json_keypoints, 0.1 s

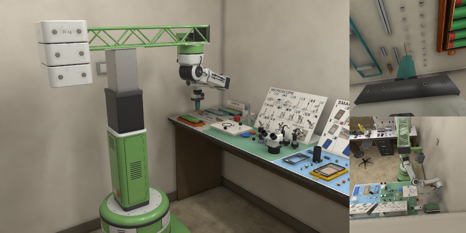R 698 464 57, 0 0 -100, -100 -2 0, 0. Base. Camera -643 -1448 671, 49 83 -28, 86 -51 -3
{"arm": {"points": [698.0, 463.5, 176.6, 708.3, 464.2, 56.6, 688.3, 463.8, 56.6]}, "base": [0.0, 0.0, 0.000]}

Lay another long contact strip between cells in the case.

{"arm": {"points": [642.1, 447.6, 185.2, 652.1, 447.9, 65.2, 632.1, 447.6, 65.2]}}
